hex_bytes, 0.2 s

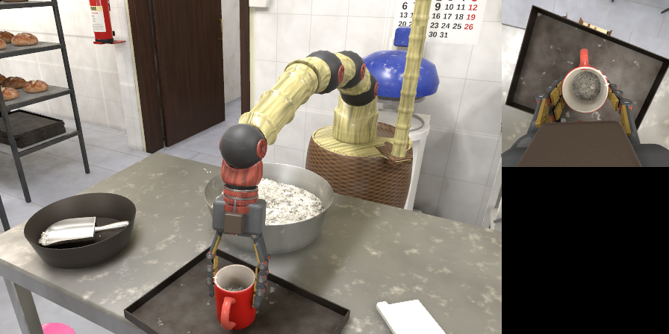R -32 542 602, -6 96 -26, -97 0 23, 76. Camera 1550, 0 42 91, 100 1 0

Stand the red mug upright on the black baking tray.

8008008008008008001F3
